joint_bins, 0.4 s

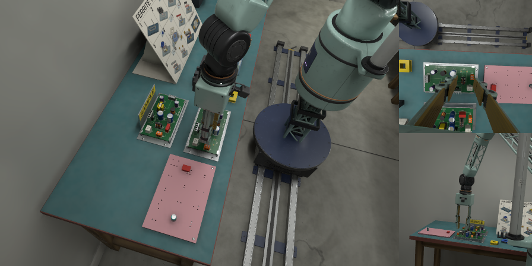R joints -52 43 111 4 25 54, 466 580 86, -1 3 -100, 9 100 3, 53. Torso joints 158. Base. Camera 418 1045 772, 9 -54 -84, -96 -28 7

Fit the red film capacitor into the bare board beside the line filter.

135 130 123 172 129 134 77 128 128 128 128
